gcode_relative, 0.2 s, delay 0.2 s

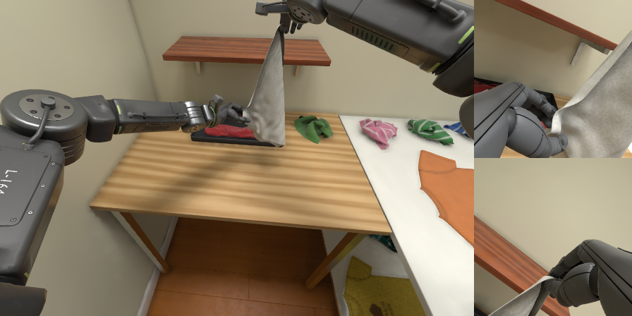R 713 -48 1326, 55 7 -83, 83 -1 55, 0, tips 15 45 100, 15 52 107, 4 40 102, -11 41 102, -24 43 92. L 703 30 1075, 11 -88 -46, -99 -13 0, 16, tips 13 -28 103, 18 -54 105, 4 -58 105, -11 -55 102, -23 -57 92. Base. Head 6 45. Camera 137 8 1452, 71 7 -71, 10 -100 0

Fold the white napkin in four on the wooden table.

T2 G91 G1 X0.0 Y0.0 Z0.0 A0.0 B0.0 C0.0 S1.6
T2 M100 (thumb) 1.0 -16.2 -5.1
T2 M100 (index) 0.0 7.3 -2.0
T2 M100 (middle) 0.0 2.0 -1.0
T2 M100 (ring) 0.0 3.6 0.0
T2 M100 (little) 0.0 2.6 0.0
